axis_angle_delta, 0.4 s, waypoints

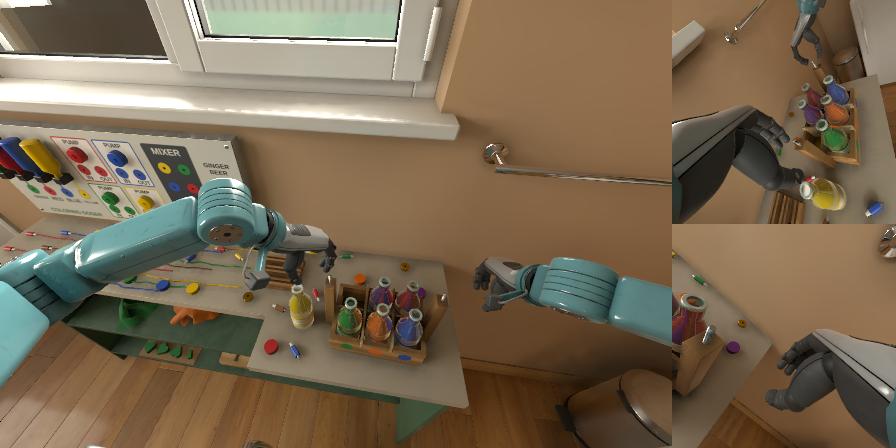R 459 -262 153, 1 0 -100, 100 0 1, 35, tips 15 22 124, 21 72 125, 4 72 125. L 414 100 228, 0 0 -100, -67 75 0, 45, tips 15 -17 124, 21 -77 125, 4 -77 125. Base. Camera 127 12 640, 72 10 -69, 14 -99 0

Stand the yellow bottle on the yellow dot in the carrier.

right position: 0.0 0.0 0.0; gripper: 3.6; thumb: 0.0 0.0 0.0; index: 0.0 0.0 0.0; middle: 0.0 0.0 0.0
left position: 0.5 3.7 -3.9; rotation: 0.01 0.04 -1.00 0.3; gripper: 4.5; thumb: 0.0 0.0 0.0; index: 0.0 0.0 0.0; middle: 0.0 0.0 0.0
base: 0.0 0.0 0.0
